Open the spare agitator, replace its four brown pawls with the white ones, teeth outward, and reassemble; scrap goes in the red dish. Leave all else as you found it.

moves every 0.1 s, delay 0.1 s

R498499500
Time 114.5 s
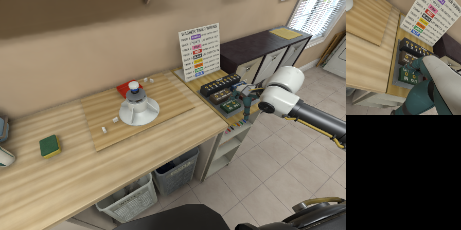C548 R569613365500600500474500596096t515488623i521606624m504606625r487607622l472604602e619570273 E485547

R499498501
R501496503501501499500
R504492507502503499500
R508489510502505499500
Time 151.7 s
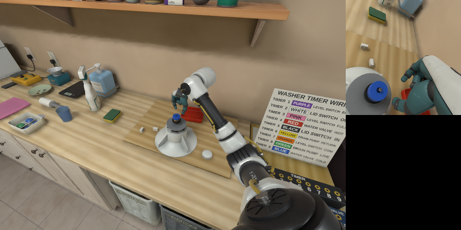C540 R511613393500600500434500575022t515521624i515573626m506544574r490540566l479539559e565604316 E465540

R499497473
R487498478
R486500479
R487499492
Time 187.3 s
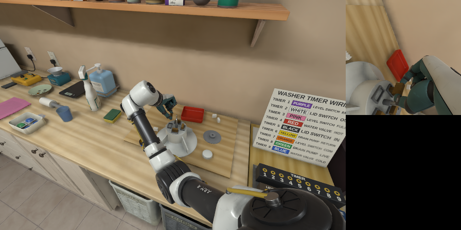C540 R499615393547588498504500600010t515529624i515565625m507543569r490540561l479539555e506611310 E465540

R519499542500473500500
R523506540500472500500m500500497r500501498l500501498
R526511536501473501500
R530515532501473501500
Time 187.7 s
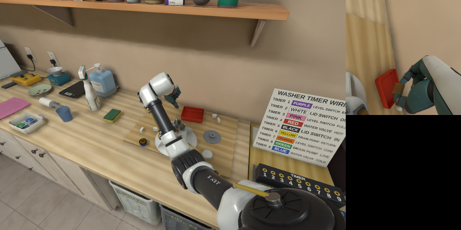C540 R506615409546588513471501596010t515529624i515565625m507544566r491540558l479540553e517610316 E465540

R534518528501473500500m500501498r499501499l500501499
R536523524500473500500
R535526521500473501500
R531530517500475501500r500501499l500501499
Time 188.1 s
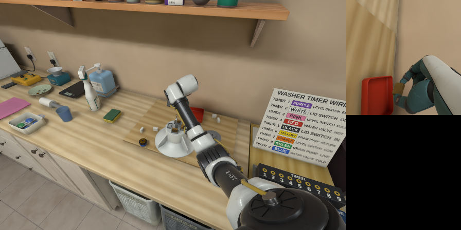C540 R520624424536588531434501575011t515529624i515565625m507544563r490542557l478541551e542607321 E465540

R524533512501480501500
R515531507501486500500
R507523503500492500500
R503513500
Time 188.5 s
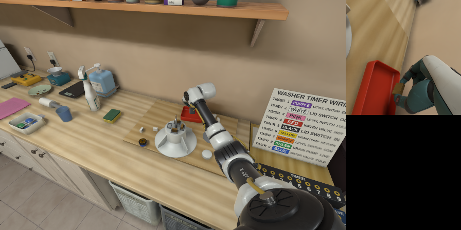C540 R528636429527588539418500557011t515529624i515565625m507545563r490542556l478542551e549605321 E465540

hold
hold
hold
hold
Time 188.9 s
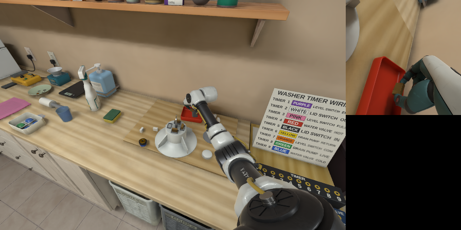C540 R529640429526588539416500555011t515529624i515565625m507545563r490542556l478542550e549605321 E465540

hold
hold
R499498498
hold
R499497498
R499497498
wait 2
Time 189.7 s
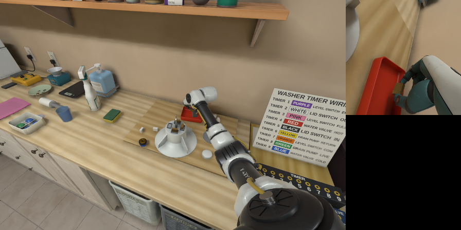C540 R529640429526588539416500555011t515529624i515565625m507545563r490542556l478542550e549605321 E465540

R500503497
R500508497501500501500
R500512497
R500511498
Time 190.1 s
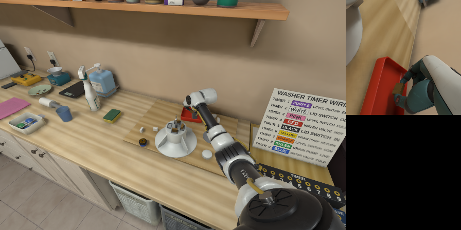C540 R529643429525588540416499555011t515529624i515565625m507545563r490542556l478542550e550606320 E465540

R500511498
R500510498
R500508498
R500504499
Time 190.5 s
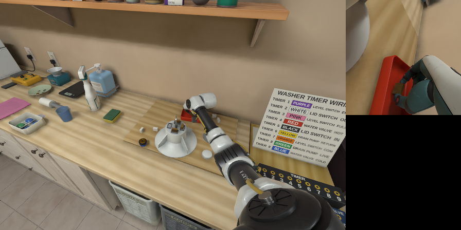C540 R529648429525588540416499555011t515529624i515565625m507545563r490542556l478542550e549607319 E465540

R499501499
R499500498
hold
hold
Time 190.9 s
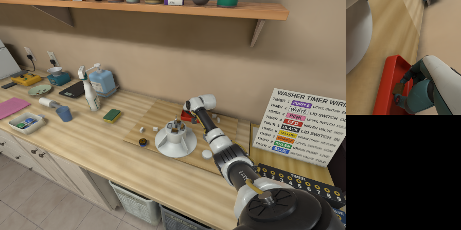C540 R529649429525588540416499555011t515529624i515565625m507545563r490542556l478542550e548608319 E465540

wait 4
R501499498
hold
hold
hold
R500498499t501505499i501494499
R500497499t500499500i500499500
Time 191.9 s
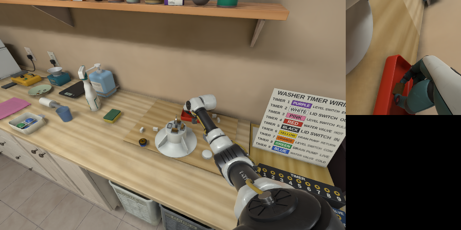C540 R529650429525588540416499555011t515529624i515565625m507545563r490542556l478542550e549608319 E465540

Rt500498500i500502500
Rt500496500i500504500
Rt500495500i500506500m500499503r500499502l500499501
Ri500505500m500499506r500497503l501498505
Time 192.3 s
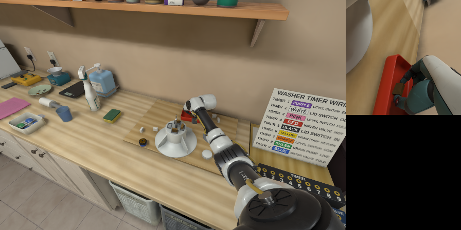C540 R529649429525588540416499555016t515525624i515568626m507544563r490542556l478542551e549608319 E465540

Rm499500507r500499506l500499504
Rm499500506r500499504l501498504
R499496498m500500505r500500503l501499504
R499490498m500500502r500500502l501499504
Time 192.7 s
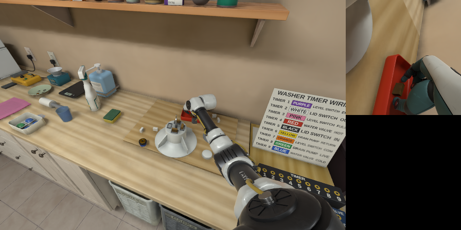C540 R529649429525588540416499555021t515522624i515572626m506543571r490540562l478539556e549608319 E465540

R499481497499500500500t500499500i500501500m500500502r500500502
R496472490497498502500m500500502r500500502
R491466482493496504500r500500502l500500501
R485467472487492507500r500500502
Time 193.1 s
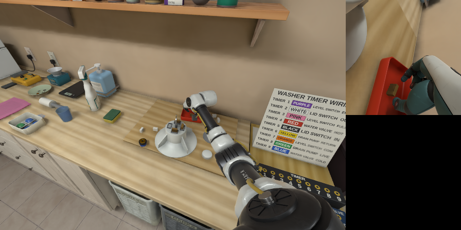C540 R528642426523590538415500553022t515521624i515573626m506543574r490540564l479539559e552606319 E465540

R480468466482489510500
R477470462480488511500
R477471462479488510500
R477472461478488509500
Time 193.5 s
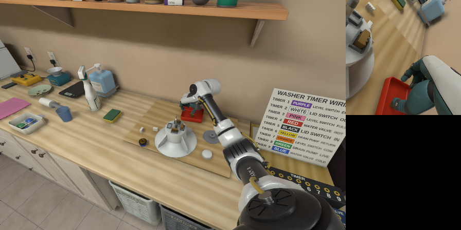C540 R519630412507598517409500540022t515521624i515573626m506543574r490540566l479539560e557601322 E465540

R476473462478488508500
R477476464479489507500
R480481468482491505500
R485491476489494503500
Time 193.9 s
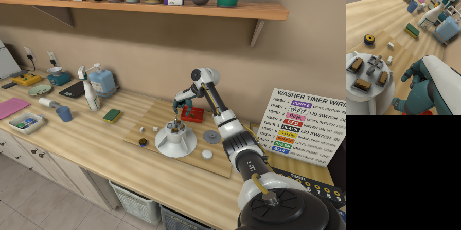C540 R510620397497599488403500525022t515521624i515573626m506543574r490540566l479539560e554597326 E465540

R490500484494497502500
R495502491
hold
hold
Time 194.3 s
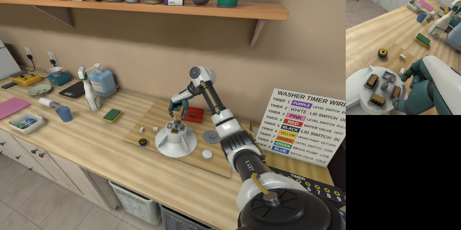C540 R507620391496598480402500521022t515521624i515573626m506543574r490540566l479539560e553598325 E465540

hold
hold
R500503499
R499508499
R499511499
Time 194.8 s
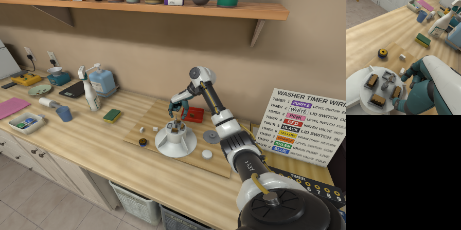C540 R507622391496598480402500521022t515521624i515573626m506543574r490540566l479539560e553599325 E465540

R500510499
R500507498
R500504498t500505500i499494500
R499502498
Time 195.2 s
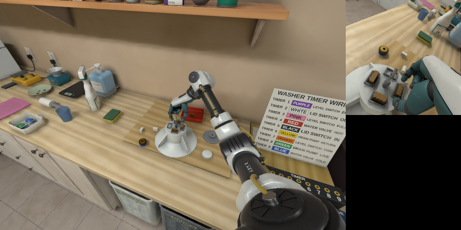C540 R507626391496598480402500521022t515521624i515573626m506543574r490540566l479539560e553600324 E465540

R499501499t500505500i500494500
Rt500504500i501493500
Rt500504500i501493500
R500498498t500500499i500498500
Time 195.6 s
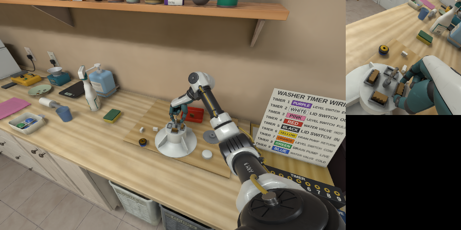C540 R507627391496598480402500521012t515527625i515565626m506543574r490540566l479539560e552600324 E465540

Rt500504499i500495498m500500499
Rt501509498i501491497m500500497r500500497l500500498
R500494498500501500500t501512497i502488496l501500497
R500487499m500500497r500500497
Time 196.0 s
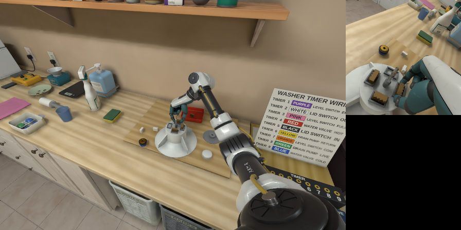C540 R507626391495598480402500522011t515527624i515564625m506544572r490540564l479539558e553600324 E465540

R504484503500504500500t501512497m500500497r500500497l501501497
R511487511500509500500m500500497r500500497
R517496519500518500500m500500497r500500497l500500498
R520503523500527500500m500500497r500500497l500500498
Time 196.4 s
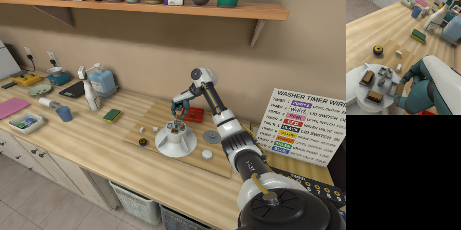C540 R510622395494598480405500531011t515528624i516564625m507544569r490540561l479540555e554598325 E465540

R523508525500533500500
R523509525501535500500m500500497r500501498l500501498
R522510525501535500500
R521511525501535500500
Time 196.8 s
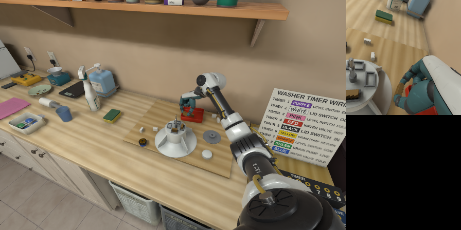C540 R519626407484598486433500574011t515528624i516564625m507544565r490540558l479540552e562599322 E465540

R522511525501535500500m500501498r499501499l500501499
R522511525500536500500
R521511525500536500500
R520511525501535500500r500502499
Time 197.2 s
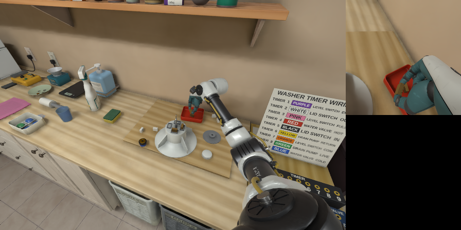C540 R527631417479598494472500596012t515528624i516564625m507545563r490541557l478541552e561601320 E465540

R519511523501533499500
R518513521500529499500
R513513516500521499500
R508513510500513499500
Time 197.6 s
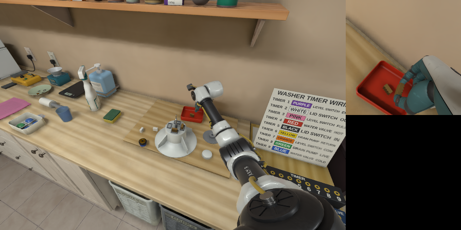C540 R535637428479598503515500599012t515528624i516564625m507545563r490543556l478541551e553603322 E465540

R504509504
hold
R500499498501500500500
R499498498
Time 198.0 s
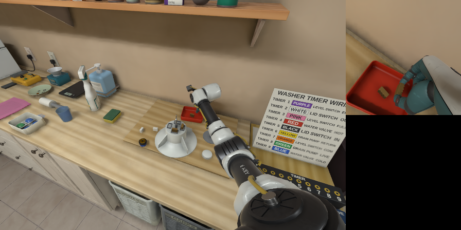C540 R537640430479598505522500597012t515528624i516564625m507545563r490543556l478541551e549603323 E465540

hold
hold
hold
R498501498
R497505498500500499500
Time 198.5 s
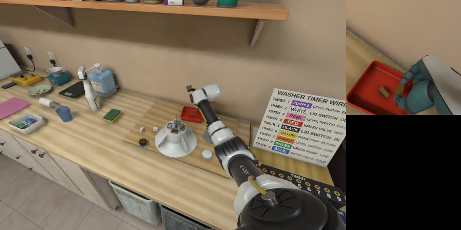C540 R537641430479598505522500597012t515528624i516564625m507545563r490543556l478541551e549603323 E465540

R498509498
R499511498
R500512498
R500512498
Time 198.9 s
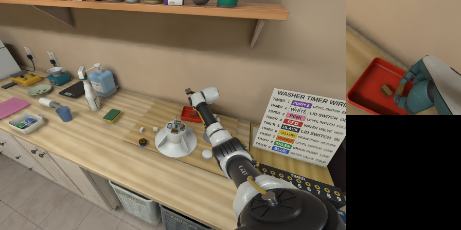C540 R536645430480598505522500597012t515528624i516564625m507545563r490543556l478541551e547604323 E465540

R500508499
R500505498
R499502498
hold
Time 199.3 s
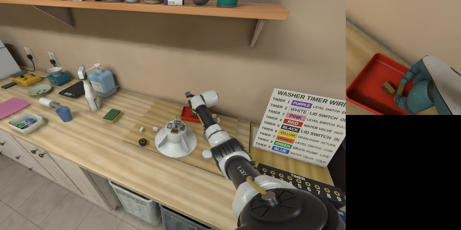C540 R536649430480598505522500597012t515528624i516564625m507545563r490543556l478541551e546604322 E465540

hold
hold
Rt501506499i500495499
R500497499t499500500i500499500
Rt500498500i500502500
